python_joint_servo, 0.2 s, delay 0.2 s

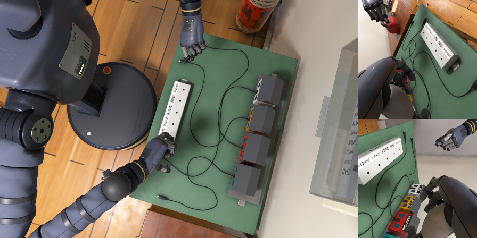R joints 14 79 -22 137 79 -36 -62, 435 -203 181, 71 7 -70, -10 100 0, 33, tips 16 13 112, 15 79 111, 6 44 74, -10 40 67, -21 39 60. L joints 33 60 -33 130 81 -64 -49, 430 162 157, 43 -5 -90, 7 100 -3, 36, tips 16 -10 116, 16 -79 111, 6 -44 74, -10 -40 66, -22 -39 59. Torso joints 684. Base. Camera 456 -214 1062, -3 14 -99, 97 23 0
right.servo_j([0.240, 1.373, -0.391, 2.397, 1.376, -0.633, -1.088])
right.gripper.move(0.033)
right.move_thumb(0.016, 0.013, 0.112)
right.move_index(0.015, 0.079, 0.111)
right.move_middle(0.006, 0.044, 0.074)
right.move_ring(-0.010, 0.040, 0.067)
right.move_little(-0.021, 0.039, 0.060)
left.servo_j([0.568, 1.044, -0.580, 2.276, 1.410, -1.115, -0.854])
left.gripper.move(0.036)
left.move_thumb(0.016, -0.010, 0.116)
left.move_index(0.016, -0.079, 0.111)
left.move_middle(0.006, -0.044, 0.074)
left.move_ring(-0.010, -0.040, 0.066)
left.move_little(-0.022, -0.039, 0.059)
torso.move(0.684)
base.move(0.000, 0.000, 0.000)

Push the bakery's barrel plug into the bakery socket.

right.servo_j([0.101, 1.589, -0.398, 2.330, 1.696, -0.379, -1.417])
right.gripper.move(0.017)
right.move_thumb(0.017, 0.025, 0.106)
right.move_index(0.018, 0.068, 0.108)
right.move_middle(0.006, 0.043, 0.074)
right.move_ring(-0.010, 0.041, 0.066)
left.servo_j([0.634, 0.954, -0.659, 2.094, 1.543, -1.282, -0.793])
left.gripper.move(0.016)
left.move_thumb(0.017, -0.025, 0.106)
left.move_index(0.017, -0.068, 0.108)
left.move_middle(0.006, -0.043, 0.074)
left.move_little(-0.021, -0.039, 0.060)
base.move(0.000, 0.000, 0.001)
